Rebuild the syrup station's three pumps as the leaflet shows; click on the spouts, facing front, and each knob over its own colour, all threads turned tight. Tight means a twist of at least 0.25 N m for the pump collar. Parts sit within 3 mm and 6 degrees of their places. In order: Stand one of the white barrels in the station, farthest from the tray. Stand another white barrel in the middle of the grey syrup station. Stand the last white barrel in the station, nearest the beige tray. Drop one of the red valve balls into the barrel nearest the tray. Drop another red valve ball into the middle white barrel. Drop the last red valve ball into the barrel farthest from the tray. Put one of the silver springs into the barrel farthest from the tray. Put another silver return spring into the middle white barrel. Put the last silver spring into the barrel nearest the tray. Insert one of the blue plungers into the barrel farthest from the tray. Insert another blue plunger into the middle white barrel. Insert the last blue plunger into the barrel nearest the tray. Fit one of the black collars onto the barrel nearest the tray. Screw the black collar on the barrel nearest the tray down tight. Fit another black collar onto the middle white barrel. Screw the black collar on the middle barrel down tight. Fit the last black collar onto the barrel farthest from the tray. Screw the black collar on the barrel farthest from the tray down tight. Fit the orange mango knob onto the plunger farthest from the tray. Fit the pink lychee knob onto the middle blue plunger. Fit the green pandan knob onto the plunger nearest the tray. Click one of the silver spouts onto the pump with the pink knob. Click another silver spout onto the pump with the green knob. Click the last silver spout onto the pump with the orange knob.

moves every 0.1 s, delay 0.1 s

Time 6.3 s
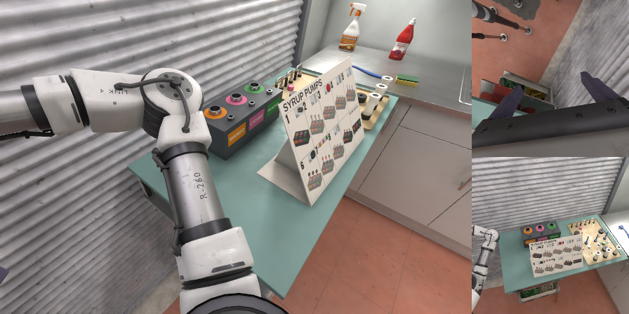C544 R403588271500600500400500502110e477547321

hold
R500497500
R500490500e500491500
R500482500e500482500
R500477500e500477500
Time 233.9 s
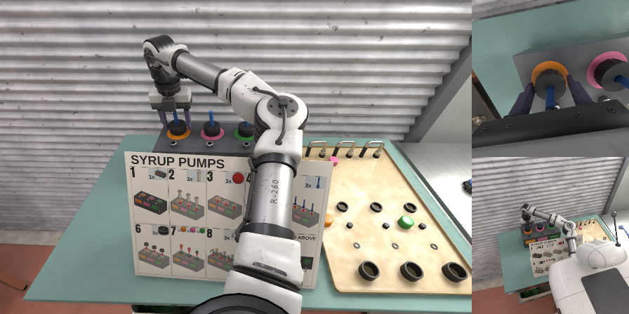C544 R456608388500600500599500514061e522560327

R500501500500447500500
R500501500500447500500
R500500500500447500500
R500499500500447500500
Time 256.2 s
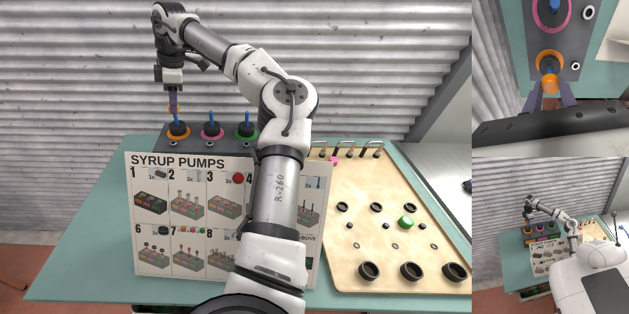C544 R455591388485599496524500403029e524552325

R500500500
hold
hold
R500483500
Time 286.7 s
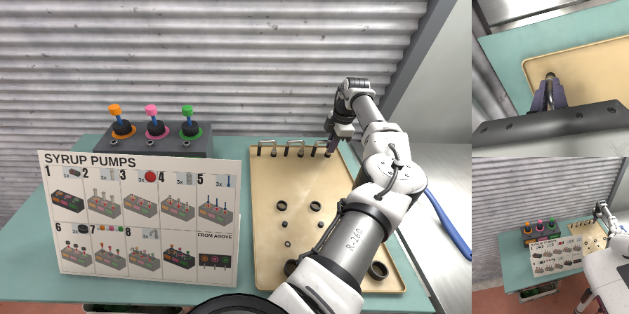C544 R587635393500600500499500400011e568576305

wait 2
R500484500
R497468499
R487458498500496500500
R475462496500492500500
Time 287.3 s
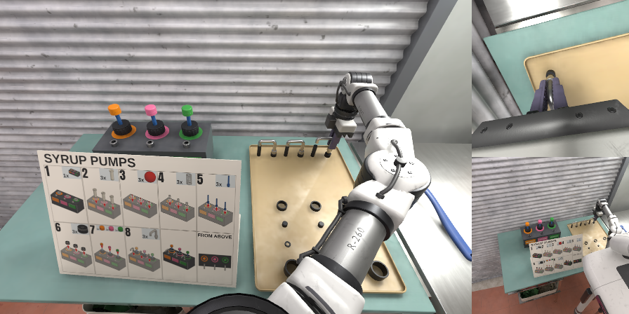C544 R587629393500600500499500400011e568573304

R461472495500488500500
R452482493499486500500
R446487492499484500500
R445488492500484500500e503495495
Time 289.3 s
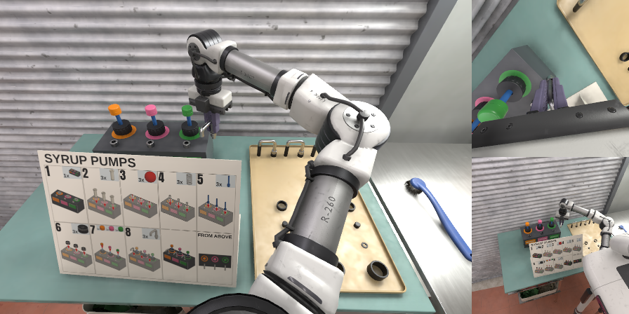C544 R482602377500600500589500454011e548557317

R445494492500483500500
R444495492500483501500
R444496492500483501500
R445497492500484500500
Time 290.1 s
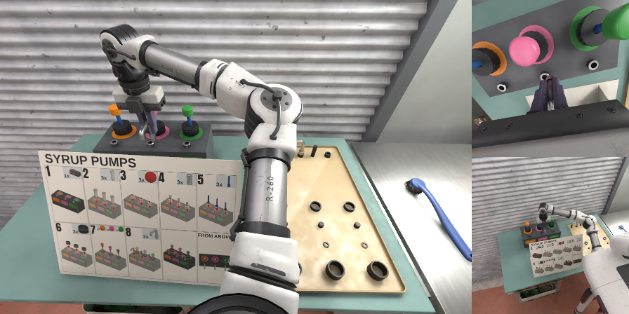C544 R440599371501600500600499496011e517556327

hold
hold
hold
R500503501499501499500
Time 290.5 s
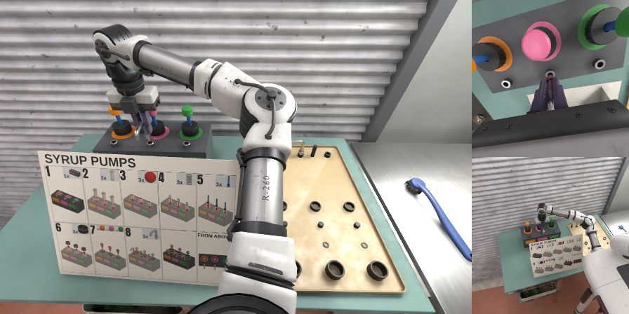C544 R438598371500600500600500498011e516556327

R500507501498501499500
R500510501498501500500
R500510500
R500506500
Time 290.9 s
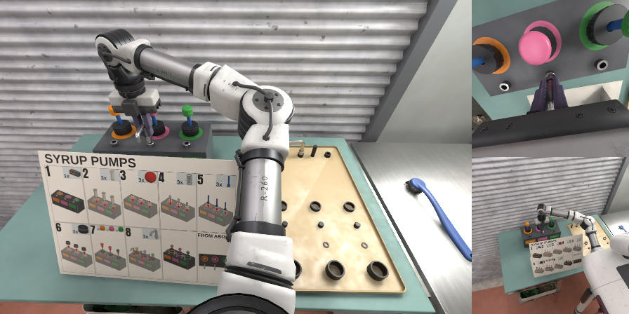C544 R438601371500600498600500496011e515557328

R500503500
hold
hold
R500503500
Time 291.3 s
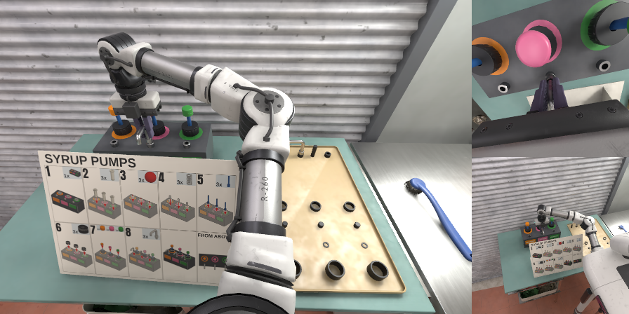C544 R438603371500600498600500496011e516558328

R500507500
R500510500
R500510500
R500511500
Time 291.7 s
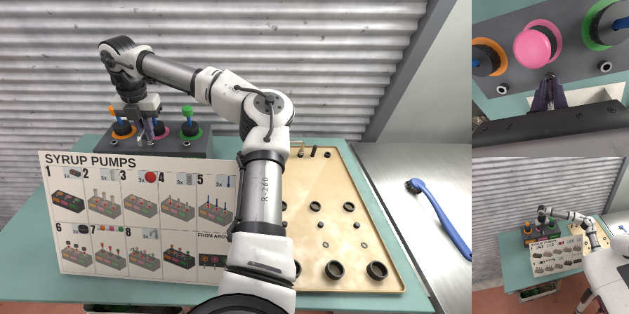C544 R438604371500600499600500496011e516558329

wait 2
R500507500
R500504500
R500501500
R500498500
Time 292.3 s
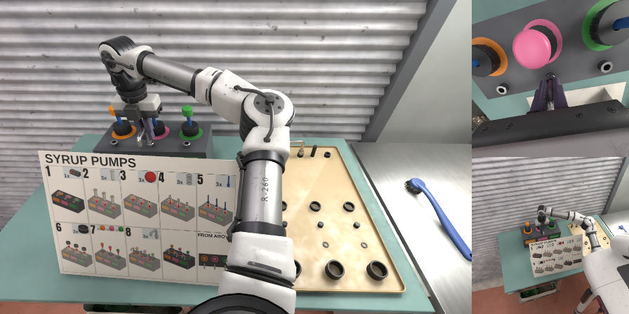C544 R438604371500600498600500496011e516559328

hold
hold
R500499500
R500500500500500499517
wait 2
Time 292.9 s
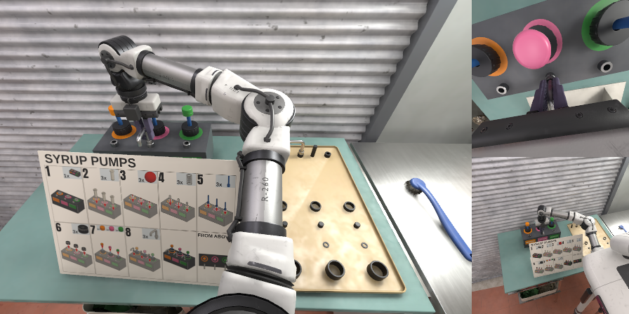C544 R438604371500600499600500496011e516558328

hold
hold
hold
hold
hold
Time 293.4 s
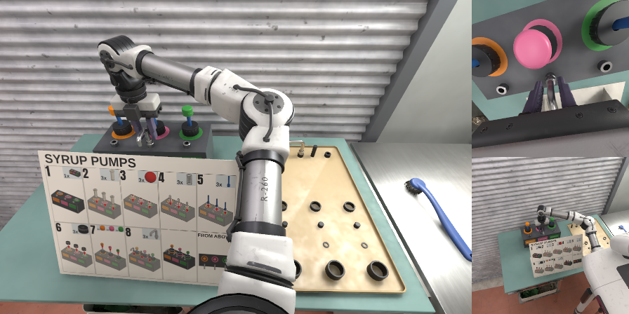C544 R438604371501600498600499496028e516558328

R500484500
R501467500
R503455500500501500500
R509456500500503500500
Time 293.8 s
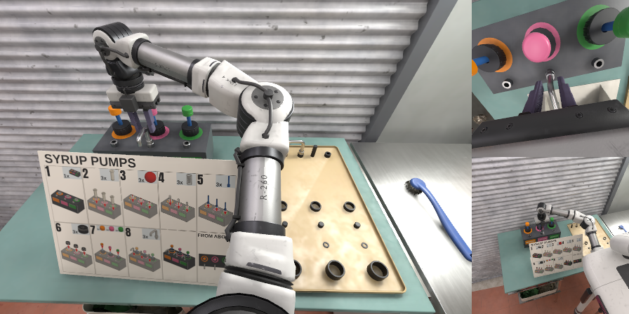C544 R438595371501600499600499496028e515555328

R523469504500508500500
R538484507500513500500
R548496509500517500500
R552502509500519500500e539503491
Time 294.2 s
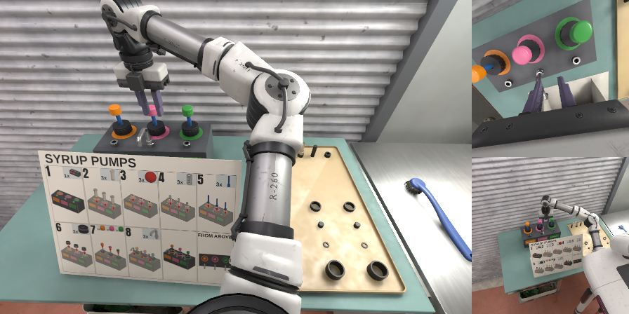C544 R449584373500600499599499483028e519548325

R553506509500519500500
R553509510500519500500
R553512510500519500500
R553516509500519500500
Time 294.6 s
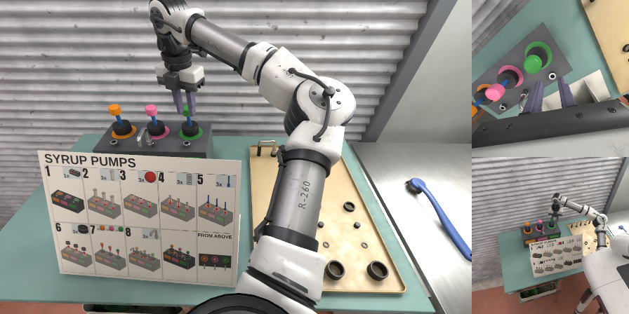C544 R471587377500600499590500457028e535550320

R552518509500519499500
R552519509500518499500
R551519510500518500500
R552520509500518500500
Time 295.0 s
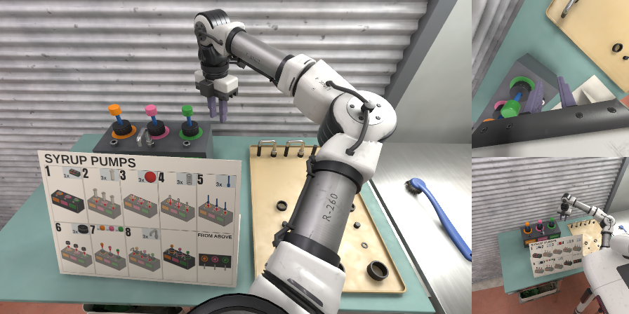C544 R492594381500600499576500435028e549552315

R552520509500519500500
R552520509500519500500
R552519510500518499500
R551519510501518499500
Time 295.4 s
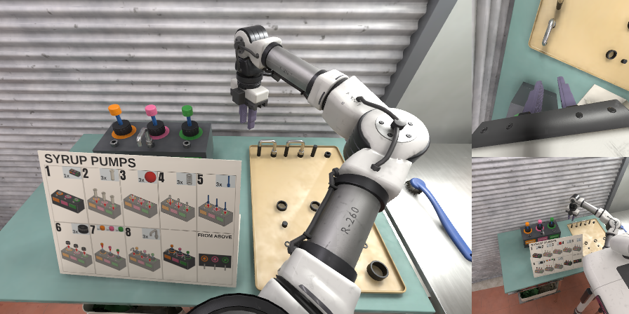C544 R513602385499600499556500417028e559556309

R551520509501518500500e516513490
R552520509500518500500e514514491
R552519509500518500500
R551519510500519499500
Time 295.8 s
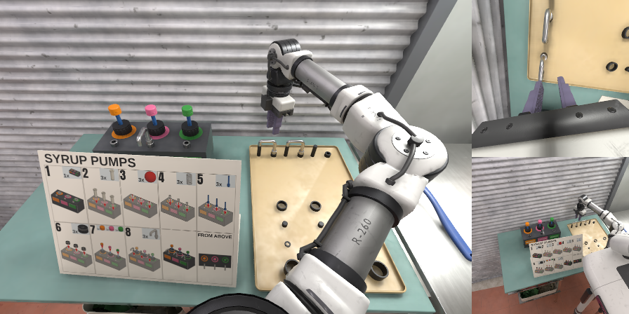C544 R534611389499600500533500406028e565561304

R552520509500519499500
R550519509500518499500
R544517508501515500500
R534513506501512500500
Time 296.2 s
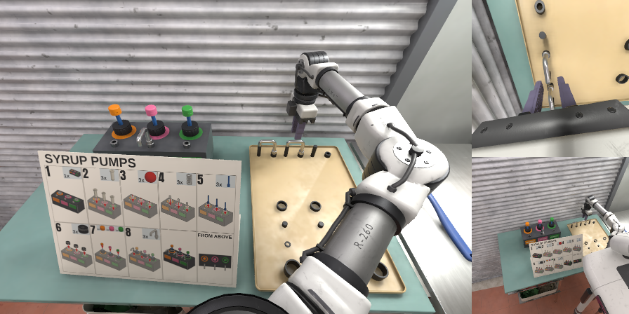C544 R555619392500600499507499400028e568565303

R520508503500507500500
hold
hold
hold
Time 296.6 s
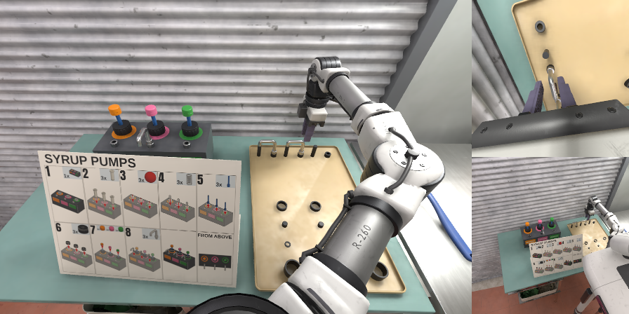C544 R562621393500600500499500400028e568567303

hold
hold
R500509500
R500519500
R500526500
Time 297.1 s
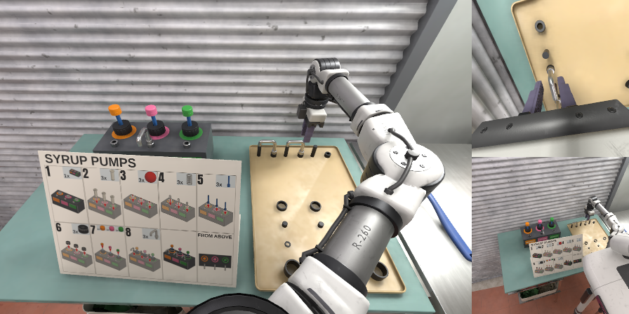C544 R562624394500600500499500400028e568568303

R500526500
R500524500
R500520500501501499500
R500512500
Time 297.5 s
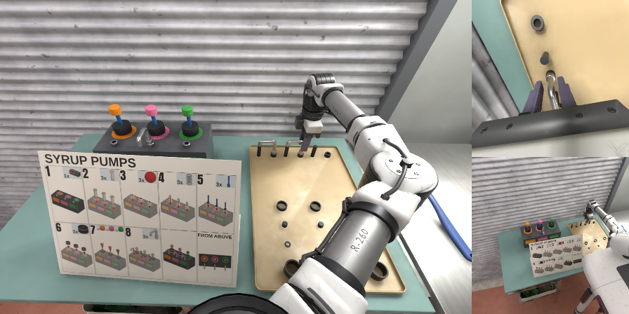C544 R562634394500600500499500400028e569573303

R500505500500500500500
R500500500
R500500500500500500472
hold
R500501500
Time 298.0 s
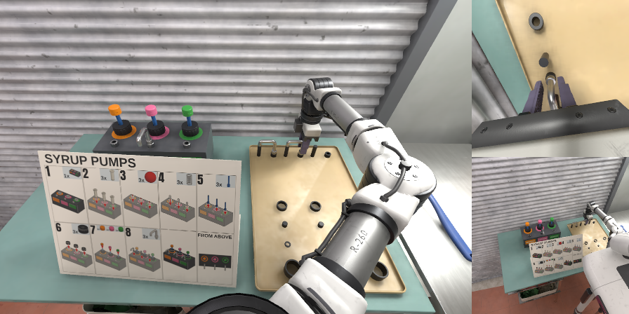C544 R562636394500600500498500400028e569574303

hold
hold
hold
hold
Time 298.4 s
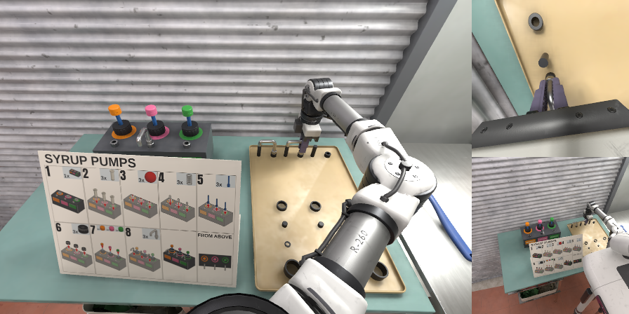C544 R562636393501600500498500400011e569574303

hold
R499482500
R496465499500498500500
R483458496500492500500
R469466492500486500500
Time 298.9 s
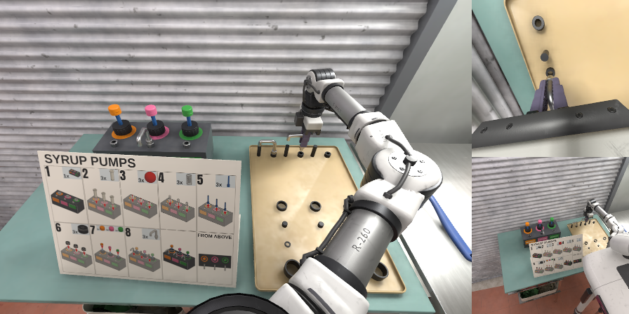C544 R561627393501600500500500400011e569571303

R455475490500480500500
R448482488500476500500
R444486487499474500500
R443487486499473500500
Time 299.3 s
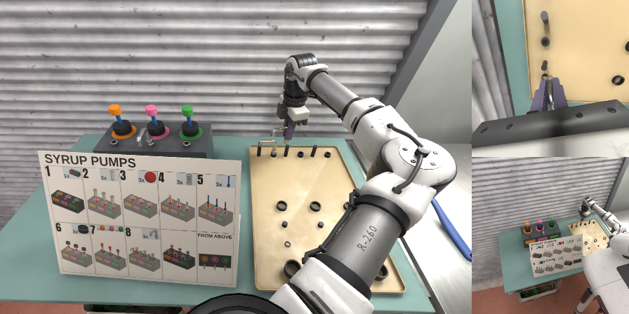C544 R542617389501600501529500404011e569564302

R443487486499473501500e491498509
R444487487500474501500
R444487487500474501500
R444486487500474500500
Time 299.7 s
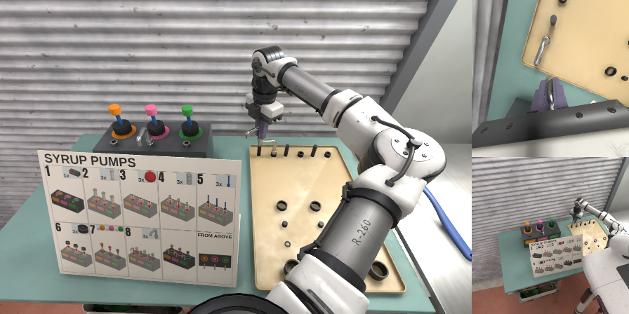C544 R519612383500600501563500422011e565562305

R443486486499474500500
R443487487499474500500
R443487487500474500500
R443487487500474500500
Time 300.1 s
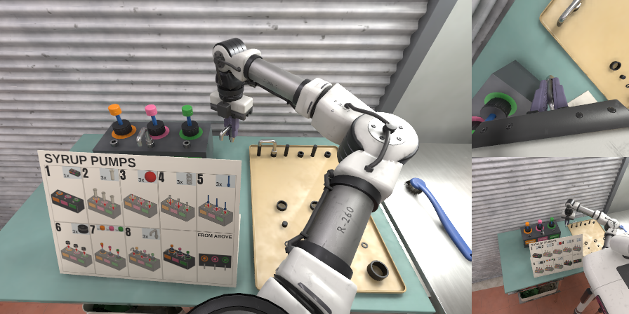C544 R496606378500600500587500450011e558559310

R444488486500474500500
R445489487500474500500
R451491489500477500500
R461492491500482501500
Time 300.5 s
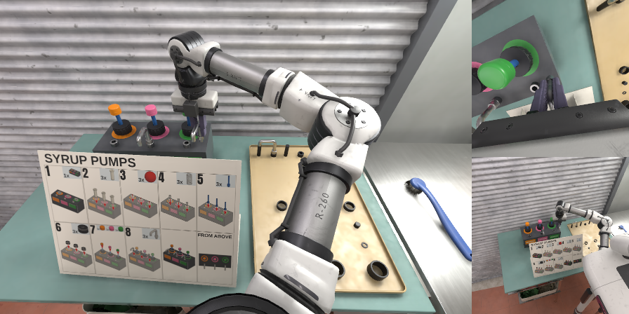C544 R473601372501600500599499485011e546556317

R478496494500490501500
R492498498
hold
hold
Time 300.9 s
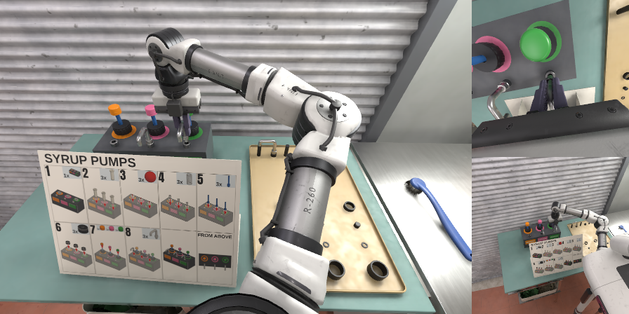C544 R465600370500600501600500498011e540556320

hold
R500501500499501500500
R500503500499502500500
R500506500
R500509500500501500500
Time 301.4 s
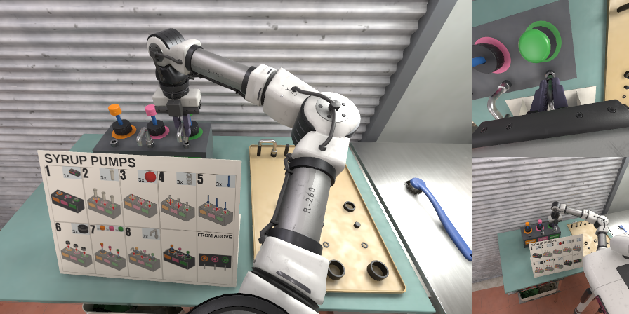C544 R465600370500600500600500496011e539556321

R500507500
hold
hold
hold
R500504500
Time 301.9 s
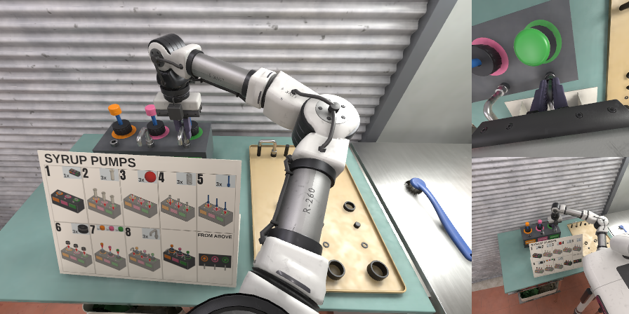C544 R465603370500600500600500496011e540557321

R500508500
R500510500
R500510500
R500511500
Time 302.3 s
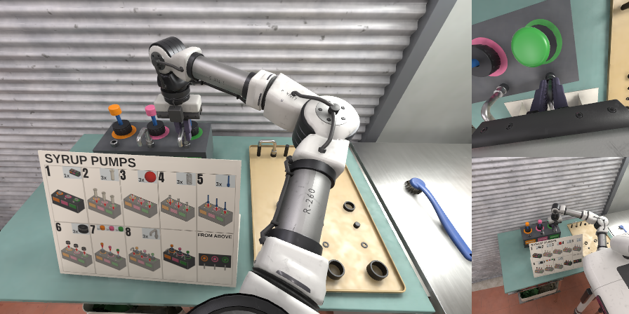C544 R465604371500600500600500496011e540558321

hold
hold
R500507500
R500504500
R500501500
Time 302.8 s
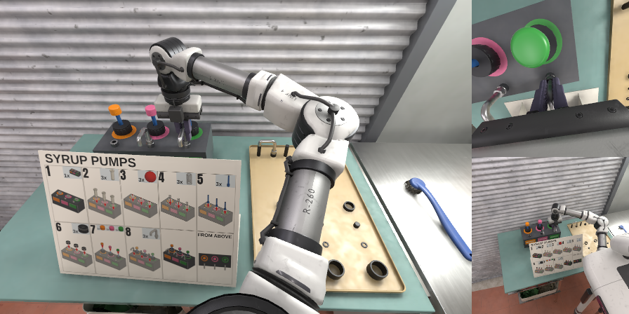C544 R465604371499600500600501496011e540558321

R500498500
hold
hold
R500499500
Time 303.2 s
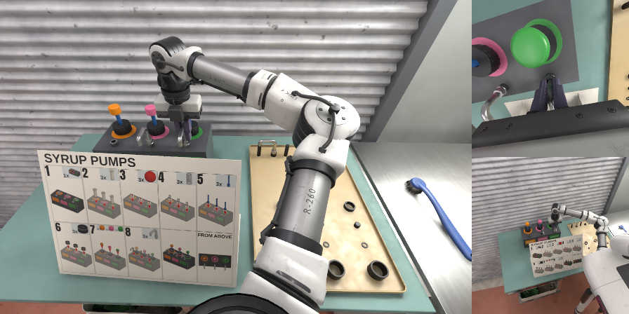C544 R465604370499600499600500496011e540558321

R500500500500500500517
hold
hold
hold
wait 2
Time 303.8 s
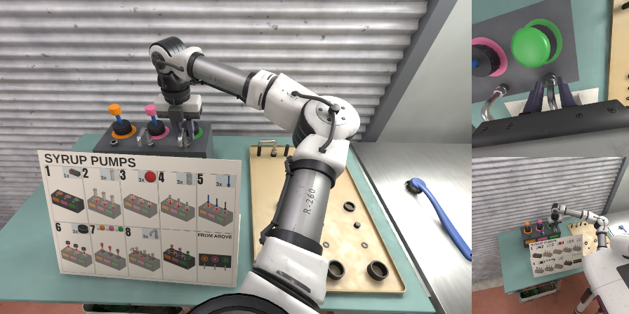C544 R465604370499600499600501496028e540558321

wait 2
R500484500e497496500
R501468500
R502457500500501500500
R506459501500504500500
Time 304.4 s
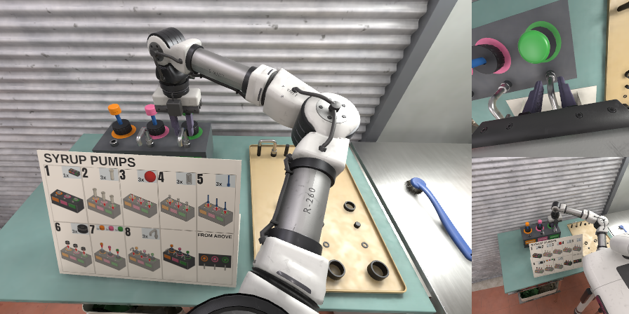C544 R465598370499600499600501496028e539555320

R516475505500510500500
R528495509500517499500
R539512513500524499500
R544521515500527500500
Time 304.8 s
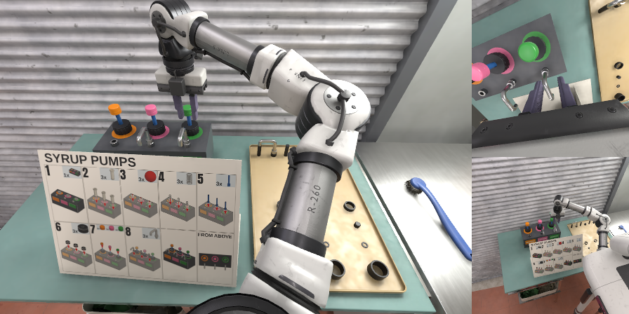C544 R472587372500600500598500482028e541550318

R547525515500529500500
R548525515500529500500
R548524516501529500500
R547524516501529500500
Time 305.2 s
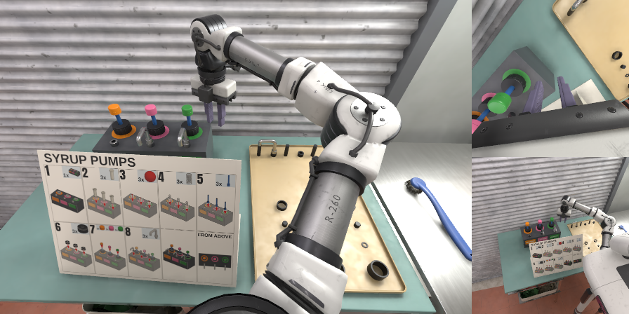C544 R490596378500600500584500445028e551553313

R547525515500529500500
R547525515500529500500e516514493
R547525516500529500500
R547525515500528500500
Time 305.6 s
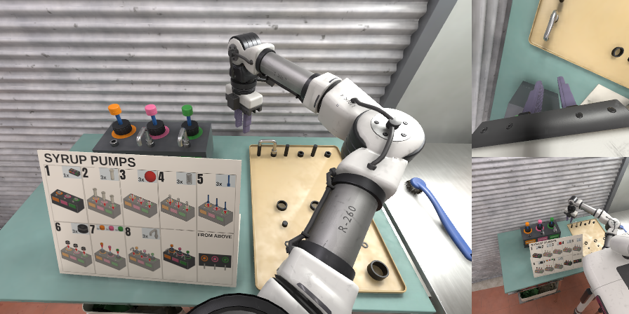C544 R510607385500600500554500416028e559558309

R548524515500528499500
R546523515500528499500
R540521513500525500500
R531517510501519500500
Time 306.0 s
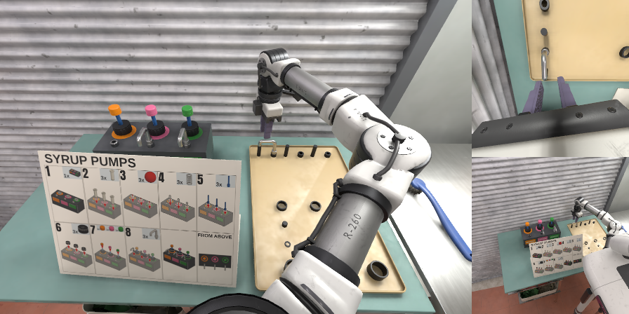C544 R529617391500600500517500401028e563563307

R518509506501511500500
hold
R500500500
hold
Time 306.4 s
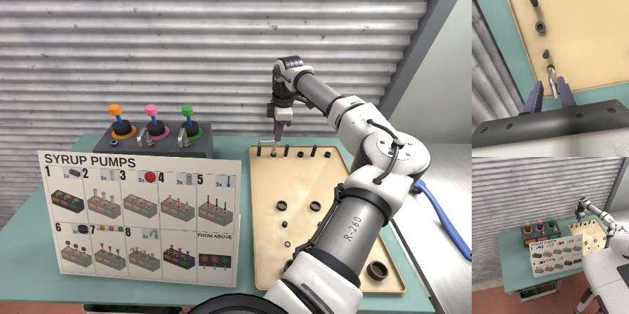C544 R537621394500600500498500400028e564565307

hold
hold
R500509500
R499519500
R500526500
